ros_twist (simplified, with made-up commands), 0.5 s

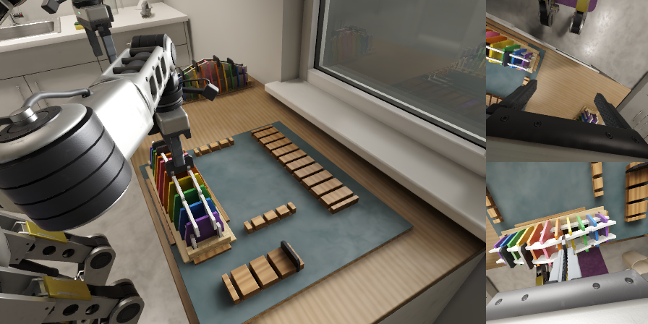R 370 -263 172, 0 0 -100, -22 -97 0, 5. L 391 104 294, 0 0 -100, 0 100 0, 110. Base. Camera 179 -728 528, 48 63 -61, 77 -64 -5

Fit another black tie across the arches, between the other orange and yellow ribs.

right_twist: {linear: {x: 0.001, y: 0.000, z: -0.037}, angular: {x: 0.00, y: 0.00, z: 0.00}}
right_gripper: {position: 0.000}
left_twist: {linear: {x: 0.000, y: 0.000, z: 0.000}, angular: {x: 0.00, y: 0.00, z: 0.00}}
left_gripper: {position: 0.110}
cmd_vel: {linear: {x: 0.000, y: 0.000}, angular: {z: 0.000}}
